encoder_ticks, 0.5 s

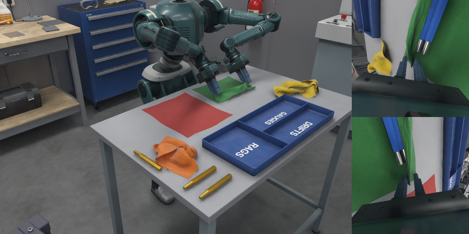R joints 100 25 -121 138 -140 85 33, 376 -88 32, 63 0 -77, 77 0 63, 18. L joints 86 37 -111 139 -149 90 19, 391 118 31, 65 2 -76, -76 0 -65, 18. Torso joints 359. Base. Camera 1262 -1114 665, -66 57 -49, 66 75 -2
3182,2329,671,3615,455,3017,2426,18,3032,2470,786,3625,358,3077,2264,18,359,0,0,2048

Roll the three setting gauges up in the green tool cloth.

3170,2325,673,3647,441,3036,2451,25,3022,2463,790,3655,359,3101,2284,25,359,0,0,2048
